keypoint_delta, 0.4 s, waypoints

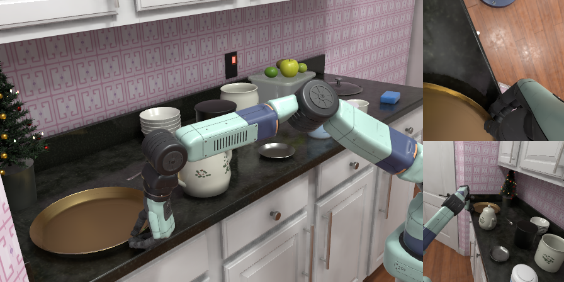R -198 555 824, -76 61 22, 58 79 -20, 0, tips 16 42 124, 20 56 126, 4 51 125, -12 45 119, -28 50 110. Camera 583, -2 38 93, 100 5 0

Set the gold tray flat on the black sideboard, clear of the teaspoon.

R488492503521529495526525495t497529485i499476488m501494497r501500500l500500500
